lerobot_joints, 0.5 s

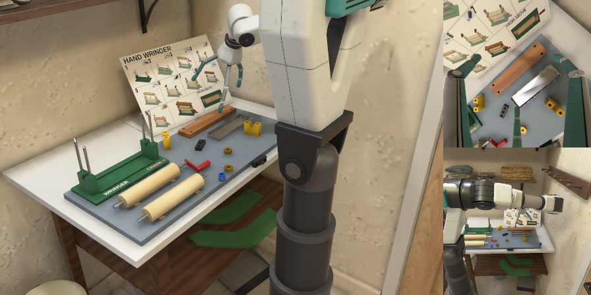R joints 51 71 -75 110 48 -59 -148, 592 -429 153, 41 -7 -91, -88 -30 -38, 175, tips 0 -96 200, 83 48 200, -83 48 200. Torso joints 508. Base. Camera -306 624 706, 56 -67 -49, -77 -63 -3
{"j1.pos": 51.0, "j2.pos": 70.9, "j3.pos": -74.9, "j4.pos": 109.8, "j5.pos": 48.4, "j6.pos": -58.9, "j7.pos": -147.7, "grip.pos": 100, "thumb_x.pos": 0.0, "thumb_y.pos": -96.2, "thumb_z.pos": 199.6, "index_x.pos": 83.3, "index_y.pos": 48.0, "index_z.pos": 199.6, "middle_x.pos": -83.2, "middle_y.pos": 48.0, "middle_z.pos": 199.6, "t1.pos": 507.6, "forward.pos": 0.0, "left.pos": 0.0, "turn_left.pos": 0.0}

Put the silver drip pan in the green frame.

{"j1.pos": 53.4, "j2.pos": 66.7, "j3.pos": -66.8, "j4.pos": 101.1, "j5.pos": 72.8, "j6.pos": -81.3, "j7.pos": -148.9, "grip.pos": 100, "thumb_x.pos": 0.0, "thumb_y.pos": -96.2, "thumb_z.pos": 199.6, "index_x.pos": 83.2, "index_y.pos": 48.0, "index_z.pos": 199.6, "middle_x.pos": -83.2, "middle_y.pos": 47.9, "middle_z.pos": 199.6, "t1.pos": 507.1, "forward.pos": 0.0, "left.pos": 0.1, "turn_left.pos": 0.0}
